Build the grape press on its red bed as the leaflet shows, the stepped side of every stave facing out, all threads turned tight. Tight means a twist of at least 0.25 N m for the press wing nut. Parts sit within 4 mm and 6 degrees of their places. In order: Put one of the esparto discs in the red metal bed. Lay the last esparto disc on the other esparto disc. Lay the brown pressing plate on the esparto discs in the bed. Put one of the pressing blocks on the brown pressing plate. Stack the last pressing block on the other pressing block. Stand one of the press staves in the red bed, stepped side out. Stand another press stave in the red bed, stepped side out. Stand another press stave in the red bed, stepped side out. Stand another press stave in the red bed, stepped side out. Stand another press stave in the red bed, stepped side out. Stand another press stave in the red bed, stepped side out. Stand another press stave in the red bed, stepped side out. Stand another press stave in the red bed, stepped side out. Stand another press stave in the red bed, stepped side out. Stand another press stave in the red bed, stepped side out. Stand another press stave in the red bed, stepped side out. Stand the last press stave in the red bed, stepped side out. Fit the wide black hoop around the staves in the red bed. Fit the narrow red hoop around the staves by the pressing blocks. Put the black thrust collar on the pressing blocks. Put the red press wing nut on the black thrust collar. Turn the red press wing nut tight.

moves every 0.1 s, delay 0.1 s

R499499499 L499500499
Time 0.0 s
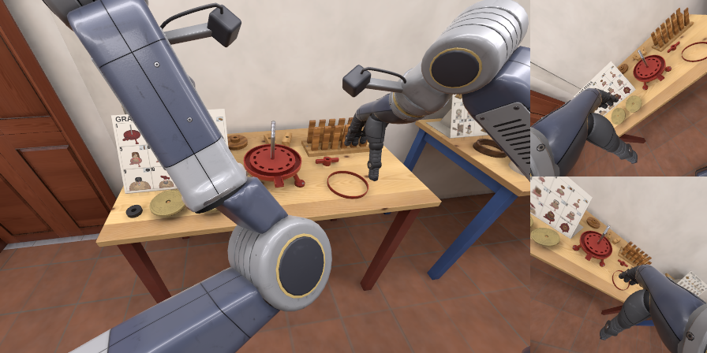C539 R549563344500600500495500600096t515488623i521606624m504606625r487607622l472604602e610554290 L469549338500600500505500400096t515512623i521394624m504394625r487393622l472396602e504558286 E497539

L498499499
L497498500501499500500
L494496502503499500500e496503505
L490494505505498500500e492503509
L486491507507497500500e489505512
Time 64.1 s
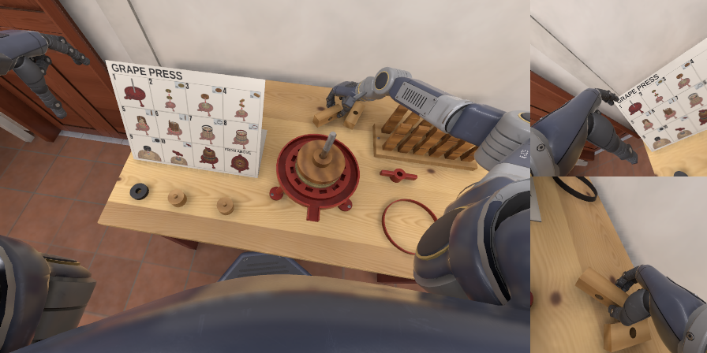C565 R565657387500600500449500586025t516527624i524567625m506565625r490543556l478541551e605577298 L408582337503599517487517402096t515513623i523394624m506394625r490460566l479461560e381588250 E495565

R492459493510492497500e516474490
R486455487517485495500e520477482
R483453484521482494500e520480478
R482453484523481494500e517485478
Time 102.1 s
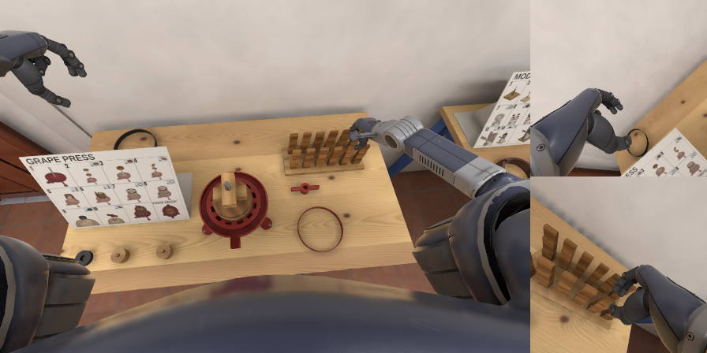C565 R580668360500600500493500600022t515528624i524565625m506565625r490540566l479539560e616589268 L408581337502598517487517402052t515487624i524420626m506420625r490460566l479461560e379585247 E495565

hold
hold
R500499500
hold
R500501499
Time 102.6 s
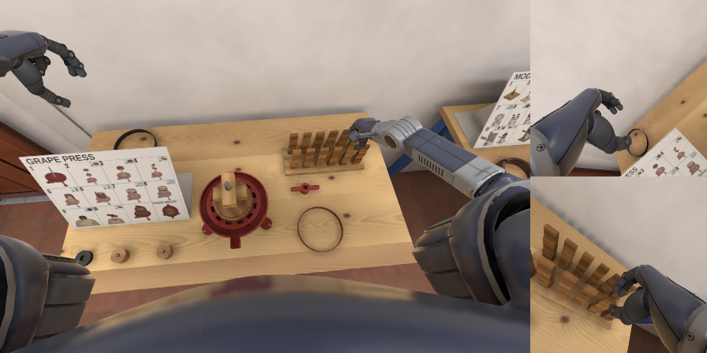C565 R580668360500600500493500600022t515528624i524565625m506565625r490540566l479539560e616589269 L408581337502598517487517402052t515487624i524420626m506420625r490460566l479461560e379585248 E495565

R500507499
R500514499t500503500i500497500m500498500
R500516499t501504499i500498499m500498499
R500515499t500502500i500498500m500498500
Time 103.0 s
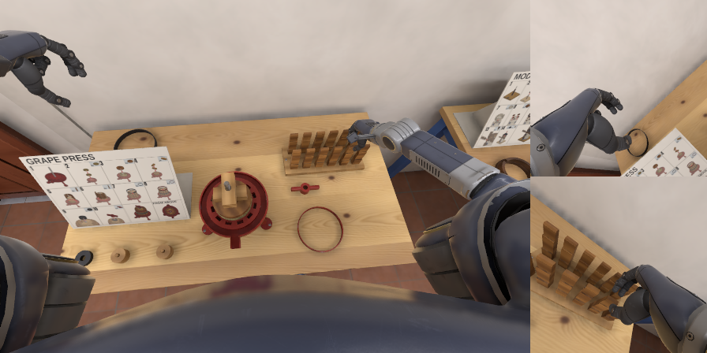C565 R580672360500600500493500600021t515529624i524565625m506564625r490540566l479539560e615591269 L408581337502598517487517402052t515487624i524420626m506420625r490460566l479461560e379585248 E495565

R500508499t500505499i500498500m500497499
Rt501511497i499495499m500494498r500500497l500500497
Rt500501500i499500500m500499500r500501500l500499500
Rt500503500i500498500m500498500r500501499l500500499
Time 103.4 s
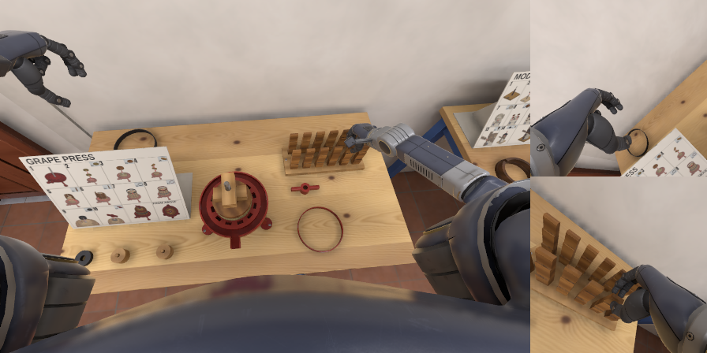C565 R580676360500600499493501600010t515536623i523561625m506560624r490540565l479539559e614593269 L408581337502598517487517402052t515487624i524420626m506420625r490460566l479461560e379585247 E495565

Rt501509497i500495498m500495498r500501498l500501498
Rt502515495i499491498m500492497l501501497
Ri499493498r500500497
Rt501513495i499493498m500493497r500500497l501501498
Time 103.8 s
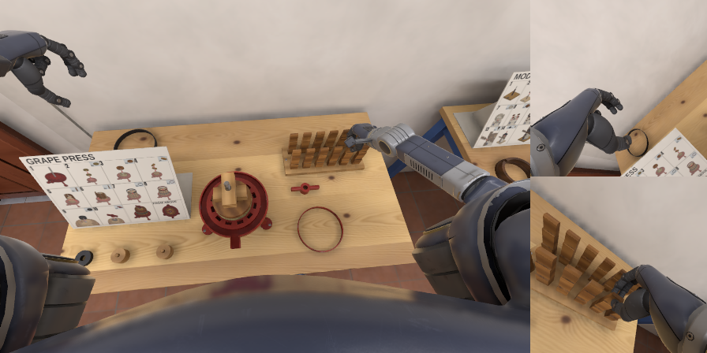C565 R580676360500600500493500600006t516538623i523559624m506558624r490541563l479540556e614593269 L408581337502598517487517402052t515487624i524420626m506420625r490460566l479461560e379585248 E495565

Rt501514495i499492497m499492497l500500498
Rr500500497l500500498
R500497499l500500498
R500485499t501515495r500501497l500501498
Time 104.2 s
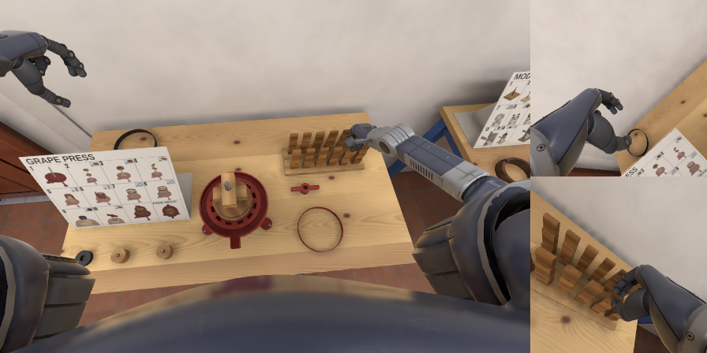C565 R580676360500600500493500600005t516538623i524558624m506558624r490541560l479540554e614593269 L408581337502598517487517402052t515487624i524420626m506420625r490460566l479461560e379585247 E495565

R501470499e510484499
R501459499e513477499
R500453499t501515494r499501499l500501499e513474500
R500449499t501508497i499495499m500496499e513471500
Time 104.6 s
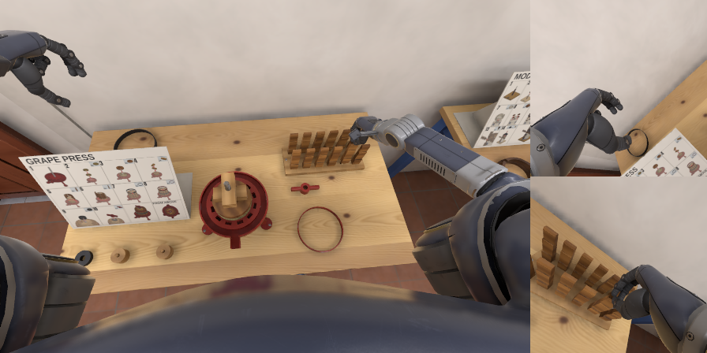C565 R580664360500600500493500600000t516546621i523555623m505553622r490542557l478541552e617587268 L408581337502598517487517402052t515487624i524420626m506420625r490460566l479461560e379585247 E495565

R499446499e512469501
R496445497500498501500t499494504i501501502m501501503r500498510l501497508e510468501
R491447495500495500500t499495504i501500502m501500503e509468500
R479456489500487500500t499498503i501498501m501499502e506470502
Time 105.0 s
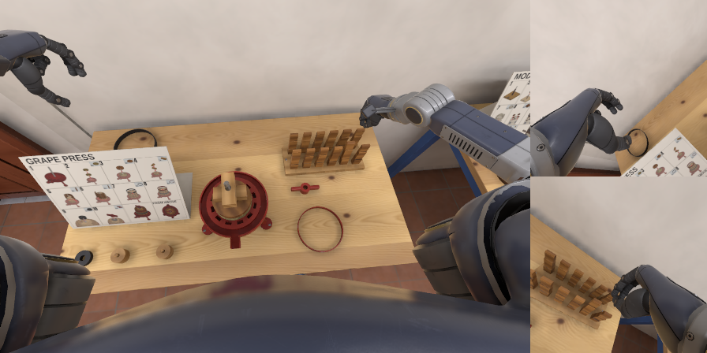C565 R580641360500600500492500600000t516545622i523555624m506552624r490541559l478541553e623574268 L408581337502598517487517402052t515487624i524420626m506420625r490460566l479461560e379585248 E495565

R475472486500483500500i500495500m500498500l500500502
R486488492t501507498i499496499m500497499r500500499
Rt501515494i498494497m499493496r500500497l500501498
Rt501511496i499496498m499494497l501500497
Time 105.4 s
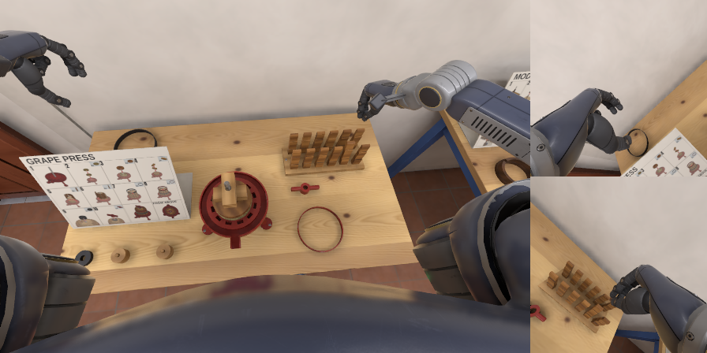C565 R572628356501600500475500597000t515542625i524552626m506552626r490540566l479539559e625565268 L408581337502598517487517402052t515487624i524420626m506420625r490460566l479461560e379585248 E495565

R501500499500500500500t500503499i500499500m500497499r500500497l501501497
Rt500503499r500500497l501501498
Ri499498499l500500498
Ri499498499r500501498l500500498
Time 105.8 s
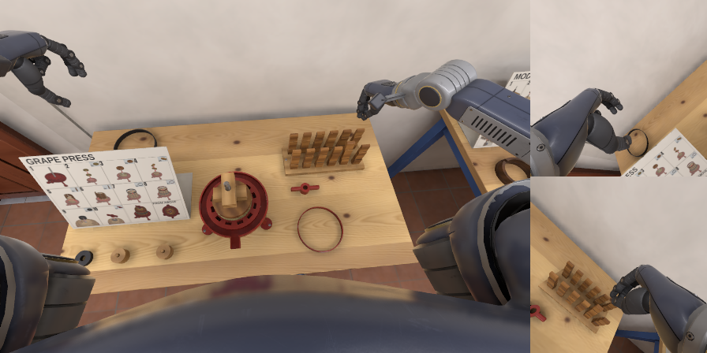C565 R572628356500600500475500597000t515544624i524553626m506551626r490540562l479540556e624565267 L408581337502598517487517402052t515487624i524420626m506420625r490460566l479461560e379585247 E495565

Rl500500499
hold
R501507501499501500500t500503499m500498499r500500501l500500501
R503518504498502500500t500501499i500499500m500499499r500500502l500500502
R506528506497504500500t500493500i500505500m500506500l500500503
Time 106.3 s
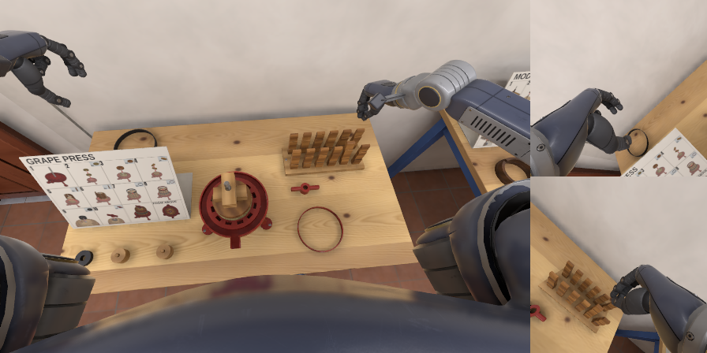C565 R572629356500600500475500597000t515543624i524553625m507551626r490541560l479540555e624565268 L408581337502598517487517402052t515487624i524420626m506420625r490460566l479461560e379585248 E495565

R508536508496505499500i500504500m500505500r500500502l500500503
R509541509495506499500t500491500i500507500m500508500r500500502e490518517
R509543510495506499500t500496500i500504500m500504500r500500502e489516518
R509542510496506499500t500493500i500507500m500507500r500500502l501500501e488518517
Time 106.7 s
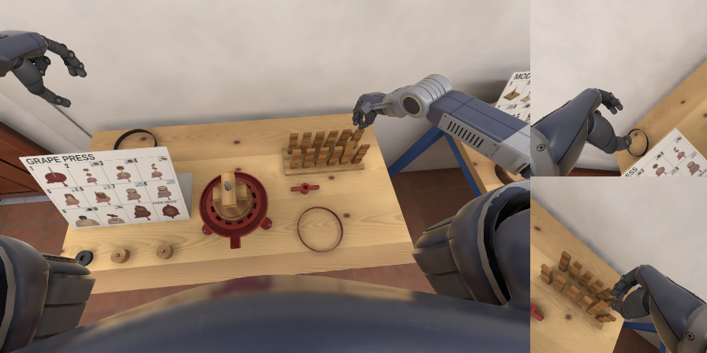C565 R575645360501600493483507598006t515536624i524557625m507557625r490541563l478540558e621573273 L408581337502598517487517402052t515487624i524420626m506420625r490460566l479461560e379585248 E495565

R509542509496506499500t500497500i500503500m500503500e486520517
R508537507496505499500t500495500i500505500m500505500e487518514
R505530504498503499500r500499501l500499501e489515510
R502520501e493509506
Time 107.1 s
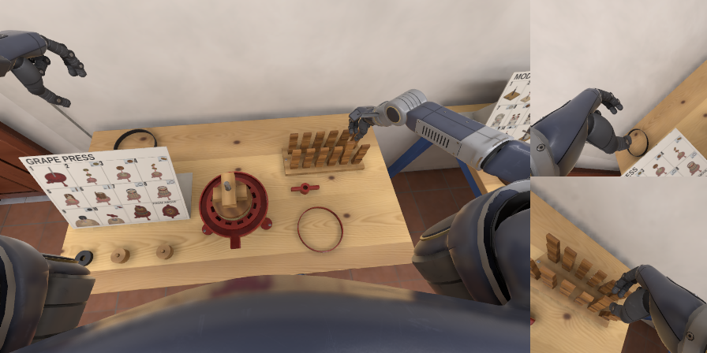C565 R579663364501599486491514599017t515531624i524563625m507563625r490541565l479540559e616581280 L408581337502598517487517402052t515487624i524420626m506420625r490460566l479461560e379585247 E495565

R501507500500501500500e496504503
R501500499
hold
hold
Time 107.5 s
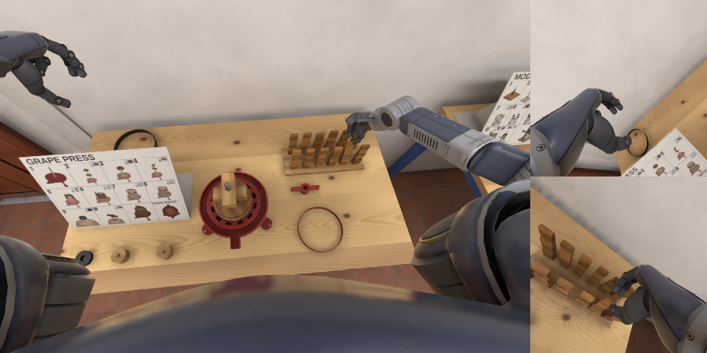C565 R580669365501599485493515599022t515529624i524565625m507565625r490540566l479539560e614583281 L408582337502598517487517402052t515487624i524420626m506420625r490460566l479461560e379585247 E495565

R500500499
R500507499
R500514499t500503500i500497500m500497500
R500517499t500505499i500498500m500498499l500500499
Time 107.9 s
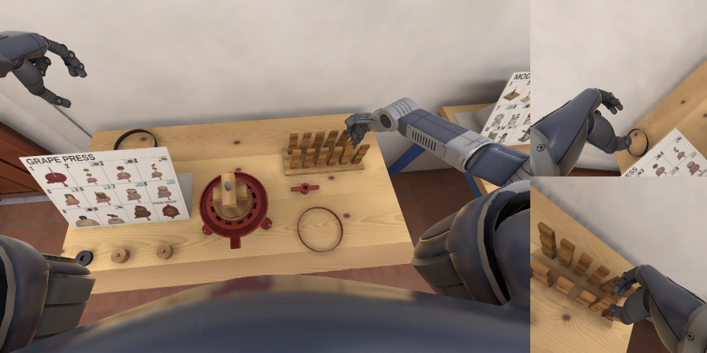C565 R580671365501599485493515599022t515529624i524565625m507565625r490540566l479539560e613584281 L408582337502598517487517402052t515487624i524420626m506420625r490460566l479461560e379585247 E495565

R500515499t500502500i500498500m500498500l501500500
R500509499t500505499i500498499m500497499l500500499
Rt500499500i500499500m500499500l501500500
Rt500504499i500498499m500498499r500500499l500500499
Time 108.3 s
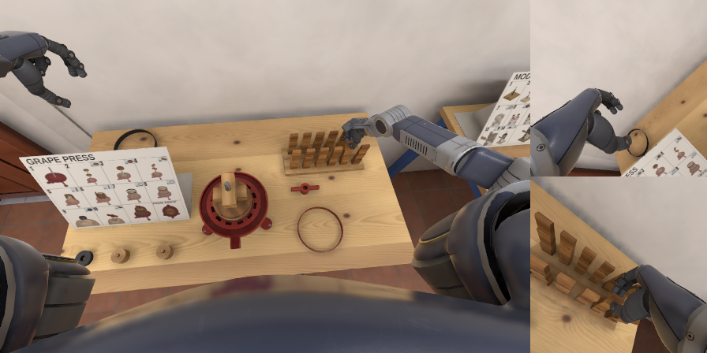C565 R580676365501599485493515599013t515534624i524562625m507562625r490540566l479539559e611588282 L408582337502598517487517402052t515487624i524420626m506420625r490460566l479461560e379585247 E495565

Rt500500501i500499501m500498501r500500501l500500501
Rt500502501i500497501m500496501r500500501
Rt500502501i500497501m500496501
Rt500504500i500494500m500495500
Rt499500500i500494500m500499500
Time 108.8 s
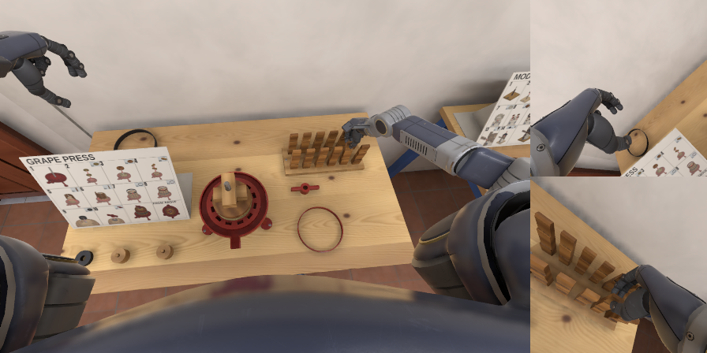C565 R580676365501599485493515599009t515535625i524560626m507558626r490540567l479539560e611588282 L408582337502598517487517402052t515487624i524420626m506420625r490460566l479461560e379585247 E495565

Rt500500499i500493499
Rt501509497i499496498m499495498r500500499l500500499
Rt502518494i498495497m499492496r500500497l501500497
Rt503524491i498493496m499490495
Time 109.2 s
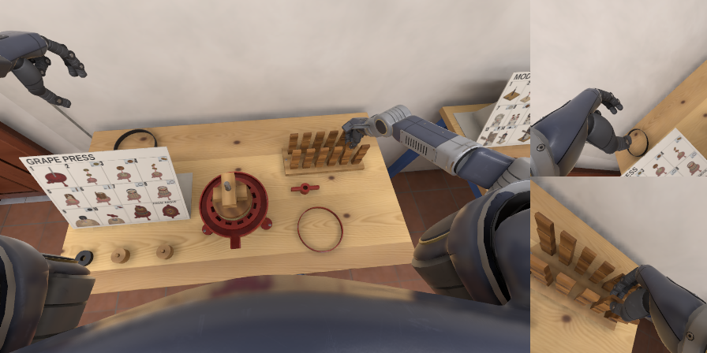C565 R580676365501599485493515599007t515534624i524555626m506556626r490540566l478539560e611588282 L408582337502598517487517402052t515487624i524420626m506420625r490460566l479461560e379585247 E495565

Rt502522492i498491496r500500497l501501497
Rr500500497l501500497
Rr500500497l501500498
Rr500500497l500500498
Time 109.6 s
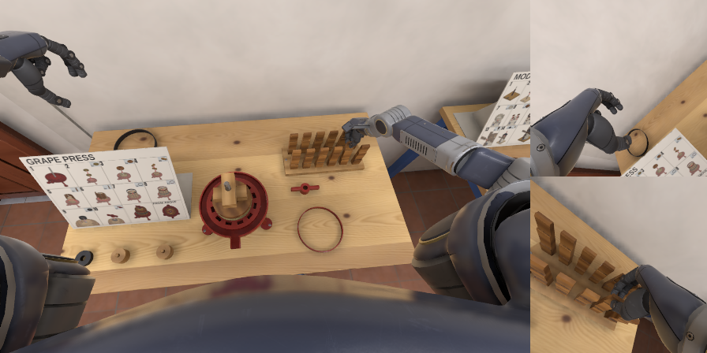C565 R580676365501599485493515599005t515536624i524556625m506556625r490540562l479539556e611588282 L408582337502598517487517402052t515487624i524420626m506420625r490460566l479461560e379585247 E495565

R500497499
R500485499r500501497l500500498
R501472499e509484500
R501462499r500501498l500501498e511478500
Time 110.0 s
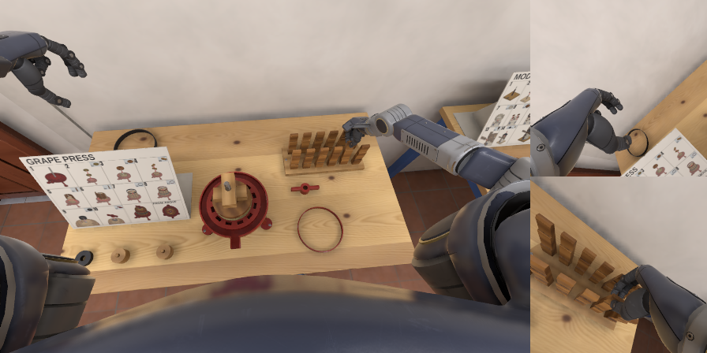C565 R580674365501599485493515599005t515536624i523556625m506556625r490540559l479539554e612587281 L408582337502598517487517402052t515487624i524420626m506420625r490460566l479461560e379585247 E495565

R500457499e511477499
R500452499e510476498
R497450497500498500500r499501499l500501499e510474497
R489452493500493500500e508476498
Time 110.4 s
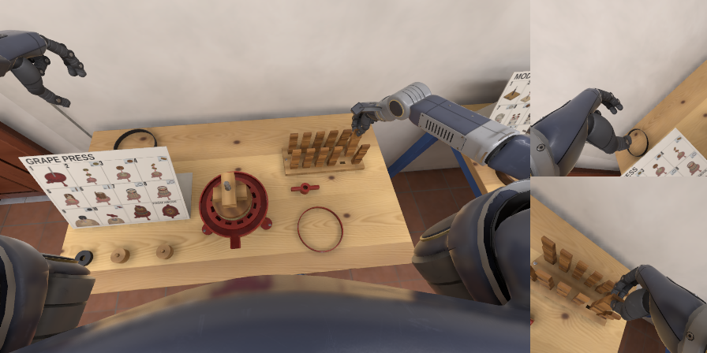C565 R580655365501599485493515599005t515536624i523556625m506556625r490541557l479540552e617577280 L408581337502598517487517402052t515487624i524420626m506420625r490460566l479461560e379585247 E495565

R479459487500487501500e507478497
R468473481501480501500t502520492r500502499l500501500
R459487476502474501500
R455497474502471502500
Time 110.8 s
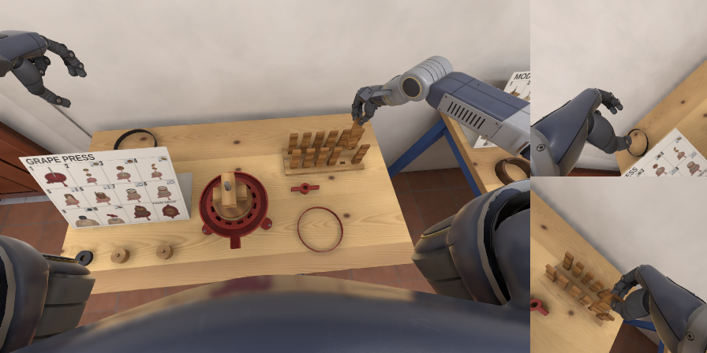C565 R571638360503599487474514596005t515536624i523556625m506556625r490542556l478541551e621567278 L408581337502598517487517402052t515487624i524420626m506420625r490460566l479461560e379585247 E495565

R455503474502471502500e497506504
R455506474502471502500e495507508
R455506474502471502500e493508511
R455506474502471503500e491508514
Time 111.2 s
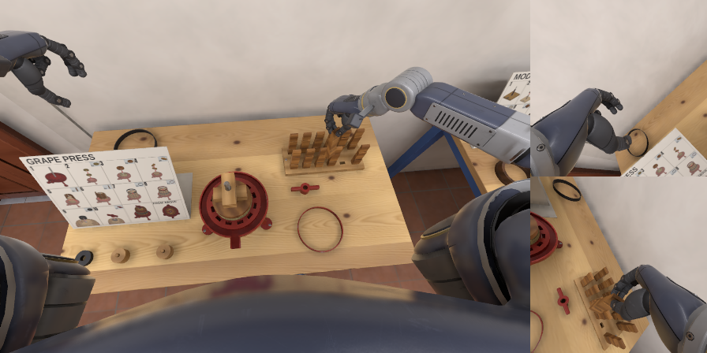C565 R551638349506600492435510575005t515537624i524556625m506556625r490543556l478542551e620570280 L408581337502598517487517402052t515487624i524420626m506420625r490460566l479461560e379585248 E495565

R455505474502471503500
R456505474501471503500
R456506473500471503500
R456506474500471503500e479512525
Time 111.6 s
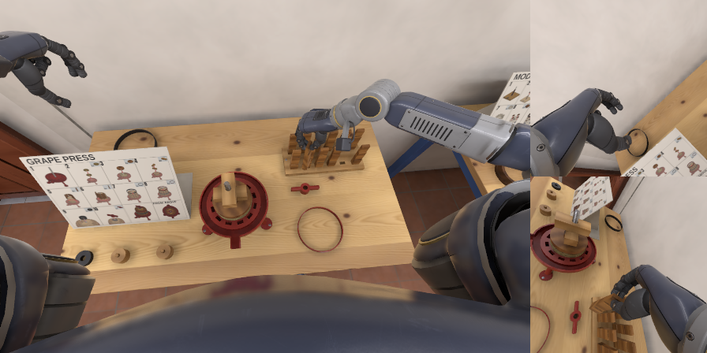C565 R531641339505600497408505540005t515537624i524556625m506556625r490543556l478542551e615574287 L408582337502598517487517402052t515487624i524420626m506420625r490460566l479461560e379585247 E495565

R456505475500471503500e476511527
R456505474500471503500e472513527
R456506475501472503500e468513527
R459508477500476503500e466512525
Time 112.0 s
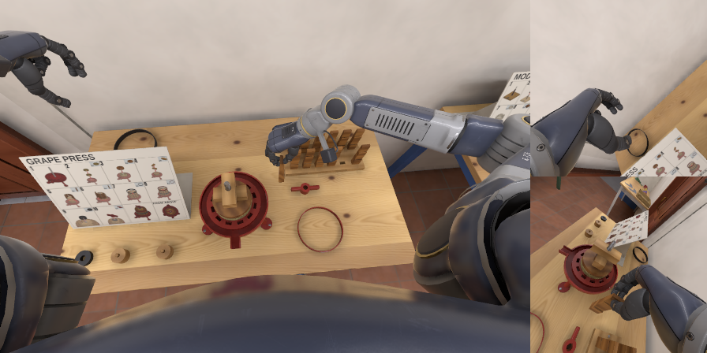C565 R511644328501600499400501496005t515537624i524556625m506556625r490543556l478542551e604579298 L408581337502598517487517402052t515487624i524420626m506420625r490460566l479461560e379585247 E495565

R463510479500481503500e467512520
R471513484500489502500
R480514490500496501500
R490509495
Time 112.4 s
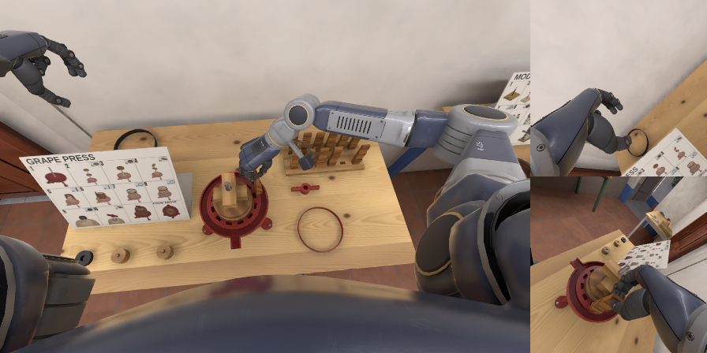C565 R494649319498600499406498467005t515537624i524556625m506556625r490543556l478542551e591584307 L408582337502598517487517402052t515487624i524420626m506420625r490460566l479461560e380585247 E495565

hold
hold
hold
Rt501519493m499490495
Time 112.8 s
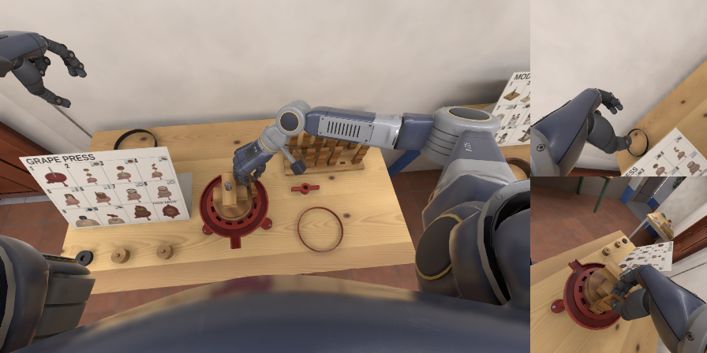C565 R491651318498600499406498467005t515537624i524556625m506556625r490543556l478542551e588586308 L408582337502598517487517402052t515487624i524420626m506420625r490460566l479461560e379585247 E495565

hold
hold
R502500498502498500500
R503501497503497500500
R503502498
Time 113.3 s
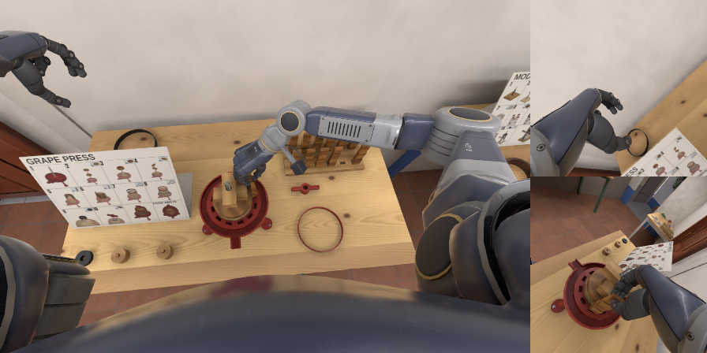C565 R492651318498600500406498466005t515536624i523556625m505556625r490543556l478542551e589586308 L408582337502598517487517402052t515487624i524420626m506420625r490460566l479461560e379585247 E495565

R502502498
R501504498
R501506499
hold
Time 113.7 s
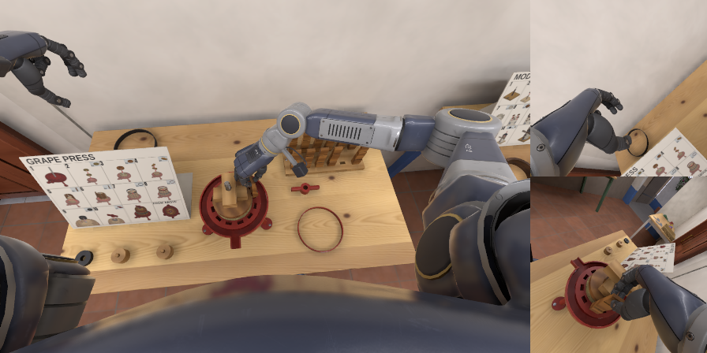C565 R492653318498600501407498464005t515536624i523556625m505556625r490543556l478542551e589587307 L408582337502598517487517402052t515487624i524420626m506420625r490460566l479461560e379585247 E495565

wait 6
R501500499
hold
hold
hold
R501502498
R501505498501500499500
